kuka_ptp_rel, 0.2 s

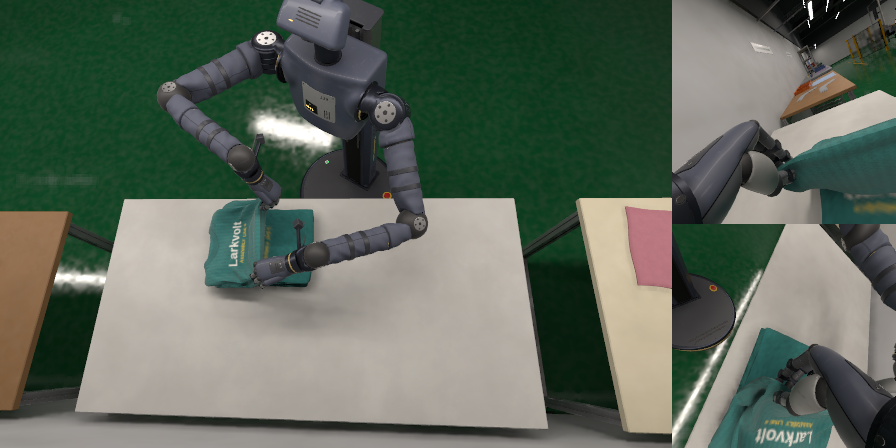R joints 97 23 -90 106 96 -76 -24, 442 -7 1004, 22 -35 -91, -21 89 -40, 4, tips 14 35 125, 23 55 126, 4 54 125, -12 51 123, -28 50 109. L joints 53 43 -46 94 75 -41 -2, 648 126 1003, 28 -43 -86, -71 52 -49, 3, tips 15 -32 125, 21 -50 126, 2 -49 127, -12 -47 122, -28 -49 110. Torso joints 675. Base. Camera 688 517 2107, -25 -24 -94, -55 83 -6

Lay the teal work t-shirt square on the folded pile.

R: PTP_REL {A1 -1.04, A2 -2.87, A3 -1.99, A4 0.59, A5 -3.36, A6 1.08, A7 3.39}
R: GRIP(0.0)
L: PTP_REL {A1 -2.75, A2 2.69, A3 -0.43, A4 1.09, A5 2.20, A6 2.84, A7 -2.51}
L: GRIP(0.0)
SET_torso({t1 2.3})
